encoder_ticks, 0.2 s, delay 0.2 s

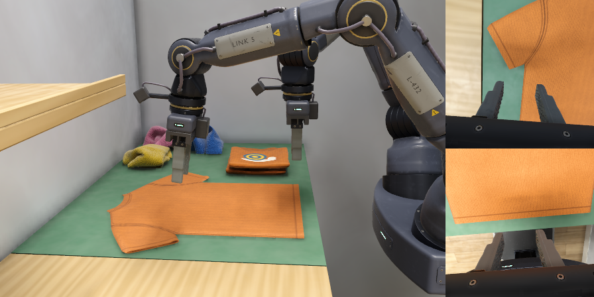R joints -27 28 17 101 -24 68 55, 368 3 917, 0 0 -100, 0 -100 0, 44. L joints -12 39 -5 68 -19 69 13, 598 180 920, 13 -1 -99, 0 -100 1, 44. Torso joints 402. Base. Camera 404 1041 1192, 12 -96 -25, -99 -12 -2
1742,2369,2243,3197,1771,2824,2679,44,1909,2495,1992,2818,1834,2834,2199,44,402,0,0,2048

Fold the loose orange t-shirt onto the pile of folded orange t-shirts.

1665,2498,2235,3116,1753,2797,2758,35,1956,2547,1990,2777,1834,2789,2159,35,402,0,0,2048
